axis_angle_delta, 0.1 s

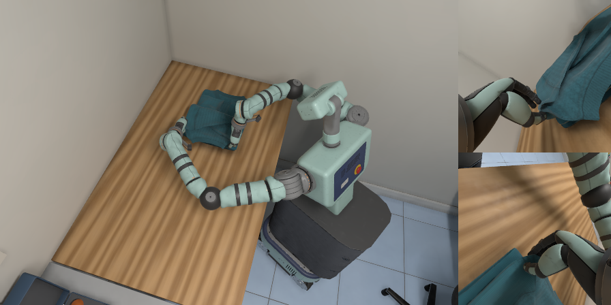R 477 200 886, 39 -17 -91, -47 80 -36, 12, tips 13 27 104, 17 51 105, 4 52 105. L 689 315 888, 36 -32 -88, -45 76 -47, 17, tips 13 -25 104, 17 -53 106, 3 -55 105. Base. Camera -74 846 2061, 37 -42 -83, -70 -71 5

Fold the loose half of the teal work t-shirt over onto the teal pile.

right position: -0.1 0.1 0.0; gripper: 0.5; thumb: 0.0 0.4 0.0; index: 0.0 -0.3 0.0; middle: 0.0 -0.5 0.0
left position: -0.1 0.1 -0.1; gripper: 0.9; thumb: 0.0 -0.2 0.0; index: 0.0 0.5 0.0; middle: 0.0 0.5 0.0
